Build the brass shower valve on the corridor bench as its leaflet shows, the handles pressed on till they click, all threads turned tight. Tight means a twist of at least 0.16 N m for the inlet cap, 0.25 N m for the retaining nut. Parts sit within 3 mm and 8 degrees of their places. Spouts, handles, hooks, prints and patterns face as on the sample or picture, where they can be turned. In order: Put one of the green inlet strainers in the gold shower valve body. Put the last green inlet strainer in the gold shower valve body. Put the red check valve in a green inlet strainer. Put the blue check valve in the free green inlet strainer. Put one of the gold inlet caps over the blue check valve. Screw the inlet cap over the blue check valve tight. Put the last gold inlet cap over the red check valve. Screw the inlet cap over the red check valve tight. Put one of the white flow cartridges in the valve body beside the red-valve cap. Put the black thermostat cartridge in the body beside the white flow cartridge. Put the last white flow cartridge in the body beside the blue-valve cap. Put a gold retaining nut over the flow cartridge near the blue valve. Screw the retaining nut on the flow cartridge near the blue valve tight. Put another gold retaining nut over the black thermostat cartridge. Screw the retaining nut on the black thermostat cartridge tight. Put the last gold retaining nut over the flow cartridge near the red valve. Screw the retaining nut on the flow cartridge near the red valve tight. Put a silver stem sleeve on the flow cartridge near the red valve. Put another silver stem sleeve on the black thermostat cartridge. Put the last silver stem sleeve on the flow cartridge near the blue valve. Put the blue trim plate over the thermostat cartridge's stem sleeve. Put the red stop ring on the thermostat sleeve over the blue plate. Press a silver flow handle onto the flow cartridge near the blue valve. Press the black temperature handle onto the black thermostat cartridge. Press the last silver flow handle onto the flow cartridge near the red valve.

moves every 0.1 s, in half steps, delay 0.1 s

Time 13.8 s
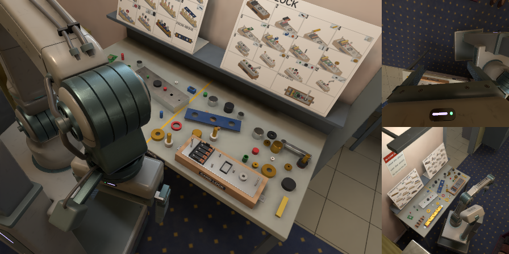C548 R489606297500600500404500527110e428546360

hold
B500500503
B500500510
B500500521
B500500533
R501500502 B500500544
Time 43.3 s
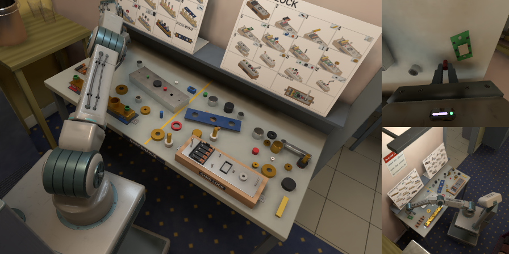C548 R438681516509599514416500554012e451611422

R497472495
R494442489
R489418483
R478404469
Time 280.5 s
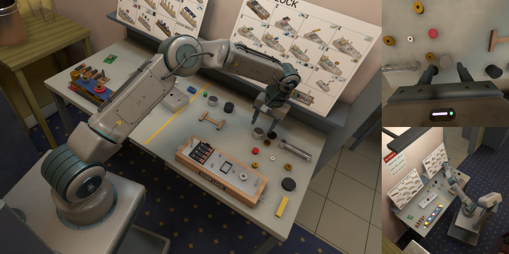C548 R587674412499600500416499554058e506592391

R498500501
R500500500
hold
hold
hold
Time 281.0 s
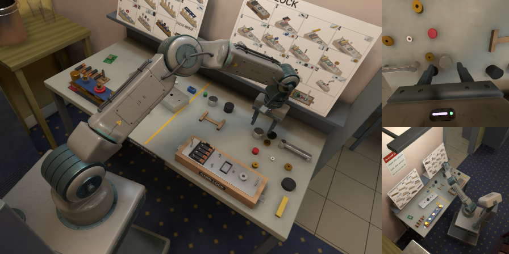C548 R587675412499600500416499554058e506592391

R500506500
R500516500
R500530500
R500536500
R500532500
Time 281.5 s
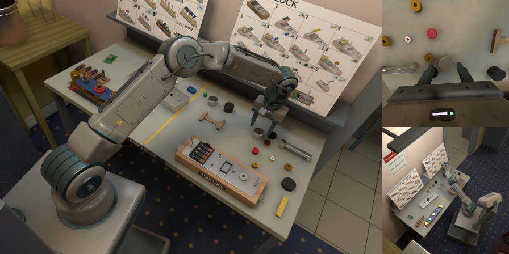C548 R587678412499600500416499554058e506593391

R500522500
R499512498
hold
hold
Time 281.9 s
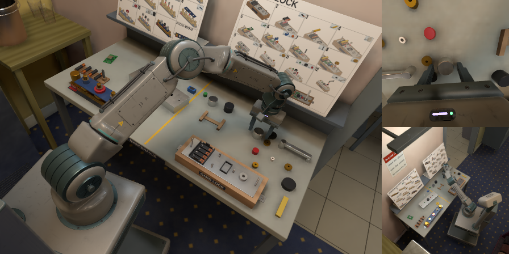C548 R587683412499600500416499554058e507595392

R498498501500500500460
R498500501500500500460
R500500500500500500460
R500500500500500500490
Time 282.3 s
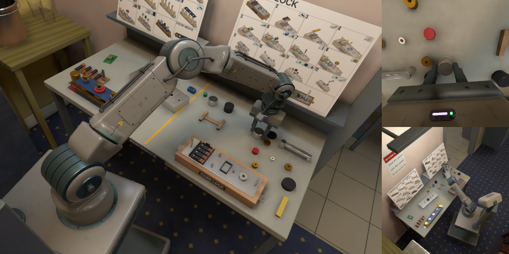C548 R587683412499600500416499554039e507595392

R500500500500500500490
R500500500500500500490
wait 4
R500486500
R500468500
R498436501e485476494
R491410500e477466492
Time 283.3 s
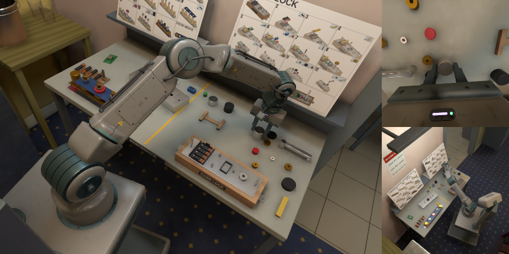C548 R587679412499600500416499554039e506592391

R471392505e460448490
R447394507e444434490
R415420512e421426493
R391452514e406428495
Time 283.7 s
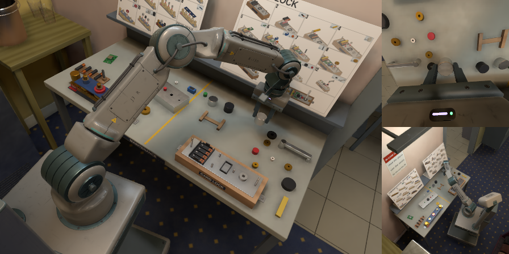C548 R582661412500600501416499554039e499583390

R377480517e399434494
R373492518
R373500518
R373500518
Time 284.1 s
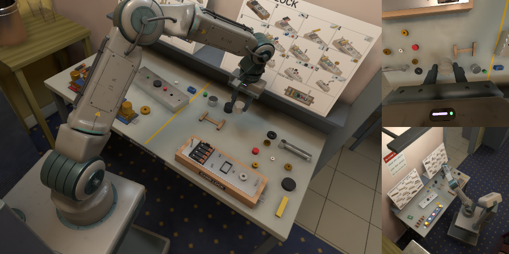C548 R558654416500600500416500554039e479569388

R373500518
R371500518e419460465
R373500518e423464460
R373498518e430468456
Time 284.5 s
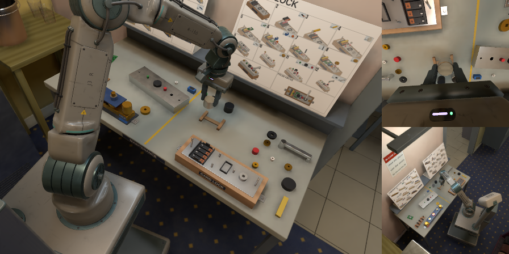C548 R532654419500600500416500554039e461559381

R373498518
R373498518
R373500518
R373500518
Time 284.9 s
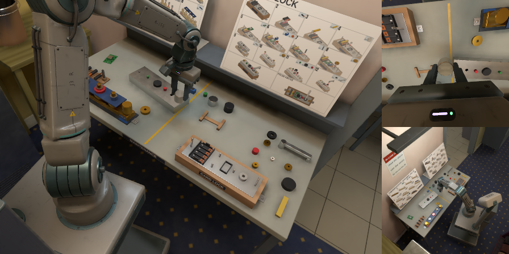C548 R505654423500600500416500554039e448553371

R373500518
R373498518
R373498518e469492469
R374500519
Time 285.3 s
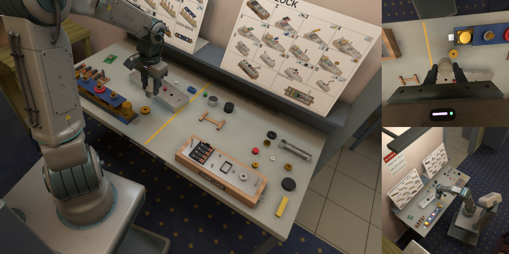C548 R479654426500600500416500554039e442550361

R377504517
R390508515
R417518511
R445524508
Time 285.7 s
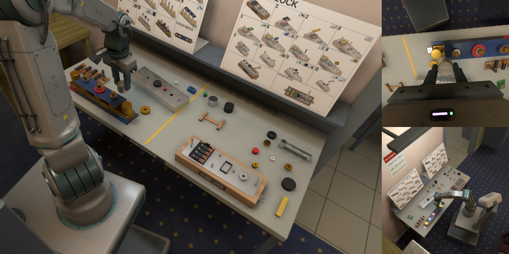C548 R454655430500600500416500554039e435549358

R475518505
hold
R502502499
hold
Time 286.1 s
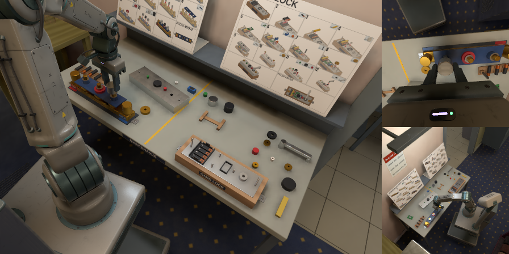C548 R447658431500600500416500554039e432550360

R500500500
hold
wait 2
R502504499
R502510499
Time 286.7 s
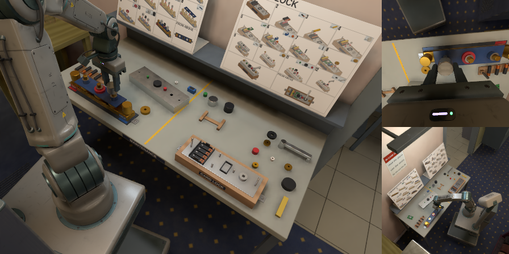C548 R447659431500600500416500554039e432550360

R500514500
R500514500
R500514500
R500516500
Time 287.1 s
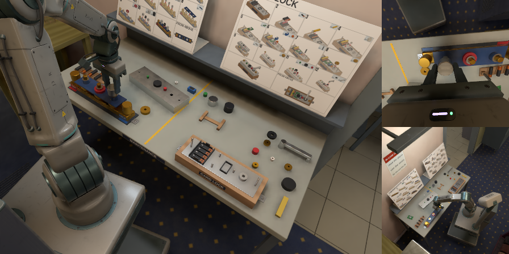C548 R447661431500600500416500554039e432551361

R500516500
R500516500
R500520500
R500524500
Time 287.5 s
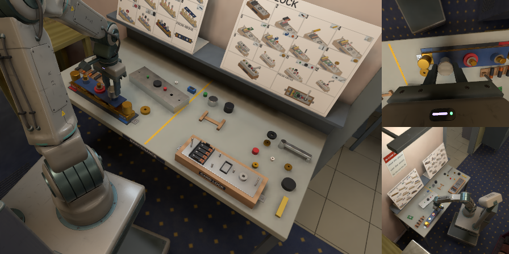C548 R447663431500600500416500554039e431551363

R500526500
hold
hold
hold
R500510500
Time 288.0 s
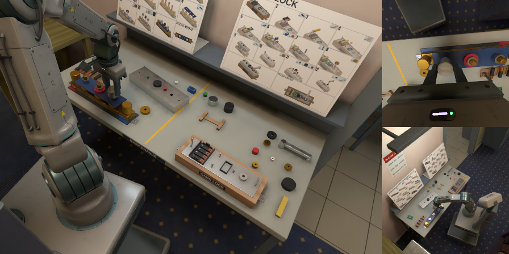C548 R447664431500600500416500554039e431552363

R500500500500500500500
R500496500
R500494500
hold
hold
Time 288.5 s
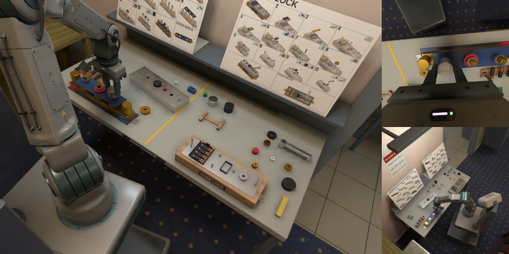C548 R447664431500600500416500554039e431551362

R500496500
R500500500500500500515
hold
hold
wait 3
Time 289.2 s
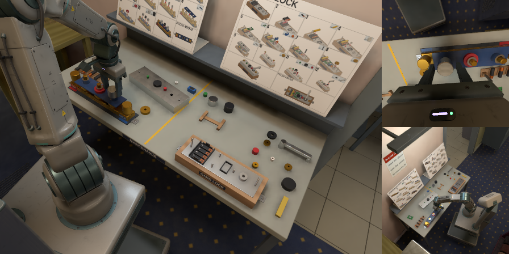C548 R447664431500600500416500554054e431551363

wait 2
R502490499
R502478499
R500458500
R508444502e515488469
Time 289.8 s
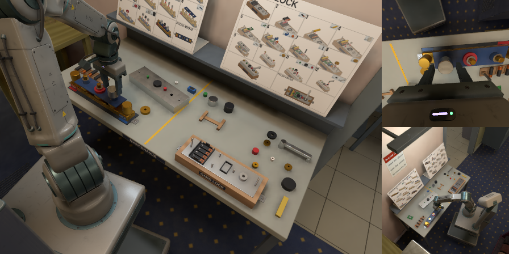C548 R447661430500600500416500554054e432551361

R545446503502500499500e521490475
R584462504505500497500
R615482505506500494500
R626492509506500494500
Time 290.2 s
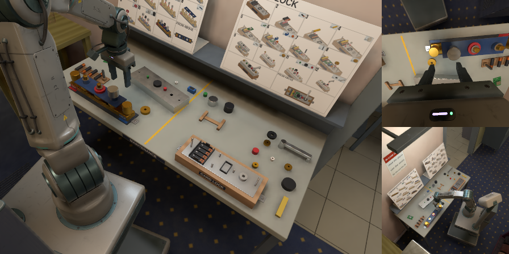C548 R458651431501600503416499554054e436549356

R627498508506500494500
R627500508507500496500
R627502508507500496500
R627500508506500494500
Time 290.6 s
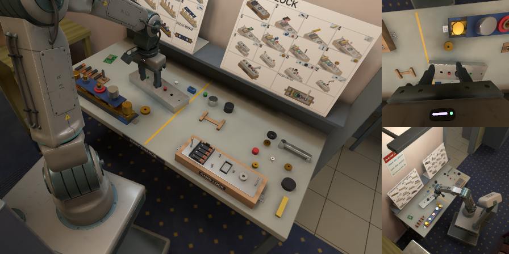C548 R484651433504600507416499554054e441550362

R627500508506500494500e526520552
R626500506506500494500
R627502508508500493500
R627500508508500493500
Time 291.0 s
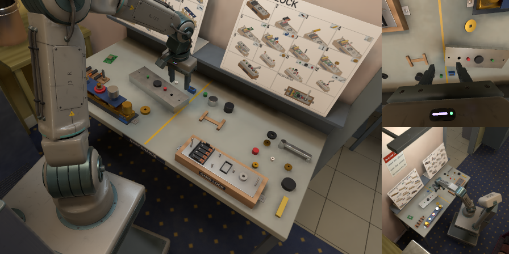C548 R510651435507599511416500554054e447554372

R629500507506500494500
R627502508507500496503
R624510509507500496500
R620522511509500495500e571546546
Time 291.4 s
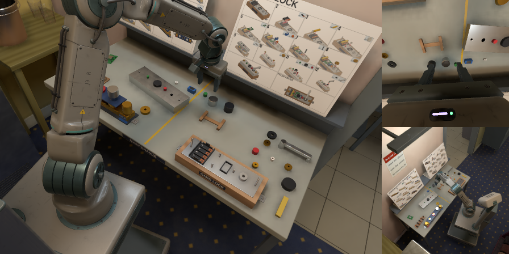C548 R537651436510598516416500554057e460560382

R603550517506500494500e568554549
R582576521504500495500
R553586521
R530580518
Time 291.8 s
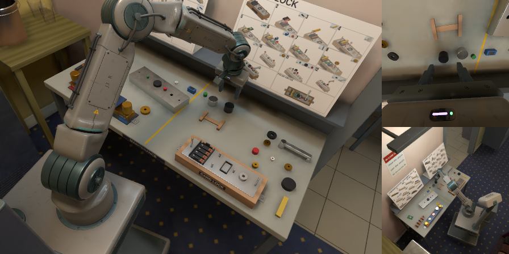C548 R557663440512597520416500554057e475571391

R512562514
R506542511
R503522505
hold
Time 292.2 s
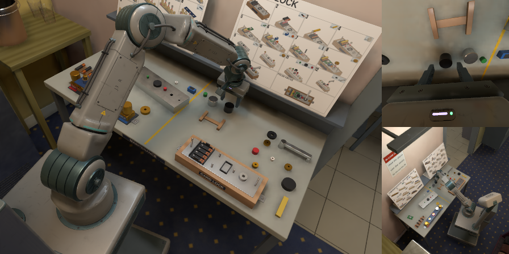C548 R560674442513597520416500554057e481578396

hold
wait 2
R501510502
R503522505
R505538509
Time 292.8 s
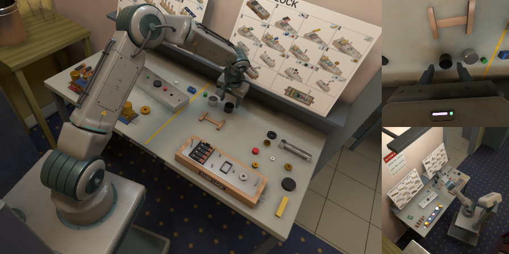C548 R560675442513597520416500554057e482579397

R506546511
R504542507
R503530505
R502514504
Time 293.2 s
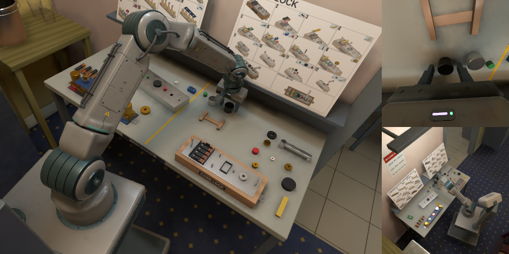C548 R561684444513597520416500554057e485583399

R501504502
hold
R500498500500500500460
R500500500500500500460
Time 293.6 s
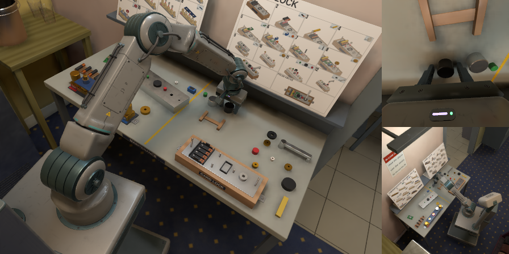C548 R561686444513597520416500554057e485584400

R500500500500500500460
R500500500500500500490
R500500500500500500490
R500500500500500500490
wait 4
R498486496e491494500
R494468494e484484495
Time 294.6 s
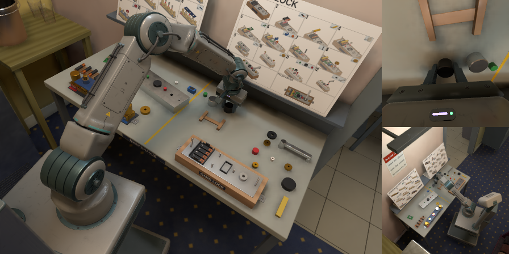C548 R561685444513597520416500554039e485584400

R489434488e474464482
R482408480e465448469
R465390478e451436461
R446390477e440432453
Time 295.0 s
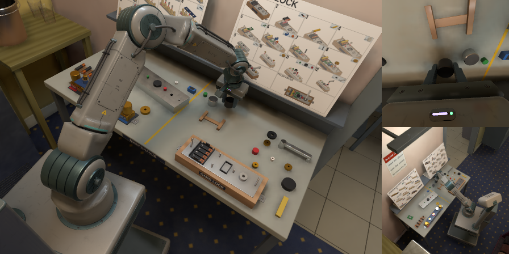C548 R559674442513597520416500554039e480578396

R420408483e426432449
R397432488e417438450
R379464496
R368486502
